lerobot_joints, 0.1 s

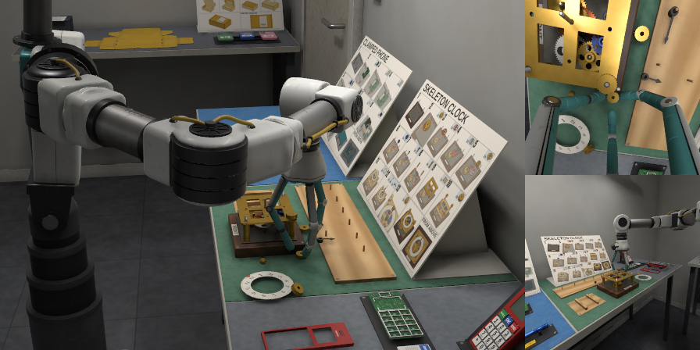R joints 93 60 -89 109 -93 89 -106, 483 -233 30, 0 0 -100, 91 -41 0, 29, tips 0 -21 200, 19 10 200, -18 10 200. Torso joints 261. Camera 180 -1413 683, 17 91 -38, 98 -19 -1
{"j1.pos": 93.4, "j2.pos": 60.0, "j3.pos": -89.3, "j4.pos": 109.4, "j5.pos": -92.6, "j6.pos": 88.8, "j7.pos": -106.5, "grip.pos": 16, "thumb_x.pos": 0.0, "thumb_y.pos": -20.6, "thumb_z.pos": 199.7, "index_x.pos": 18.6, "index_y.pos": 10.4, "index_z.pos": 199.9, "middle_x.pos": -17.7, "middle_y.pos": 10.0, "middle_z.pos": 199.6, "t1.pos": 260.6}

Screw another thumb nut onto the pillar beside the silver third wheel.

{"j1.pos": 92.8, "j2.pos": 60.0, "j3.pos": -89.5, "j4.pos": 109.2, "j5.pos": -93.2, "j6.pos": 88.1, "j7.pos": -106.5, "grip.pos": 16, "thumb_x.pos": 0.0, "thumb_y.pos": -20.6, "thumb_z.pos": 199.6, "index_x.pos": 17.9, "index_y.pos": 10.1, "index_z.pos": 199.5, "middle_x.pos": -18.1, "middle_y.pos": 10.1, "middle_z.pos": 199.7, "t1.pos": 260.6}
